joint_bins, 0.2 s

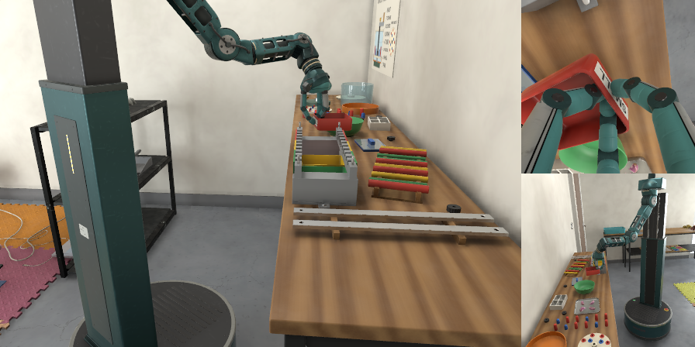R joints 24 32 64 -41 -85 -98, 510 -269 94, 6 -4 -100, 25 97 -3, 0, tips 0 -7 152, 10 5 153, -6 4 152. Torso joints 767. Base. Camera -569 -964 355, 71 62 -33, 65 -76 -1

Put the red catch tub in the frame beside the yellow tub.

128 130 155 128 106 109 0 128 128 128 128 128 128 128 128 128 128 128 128 128
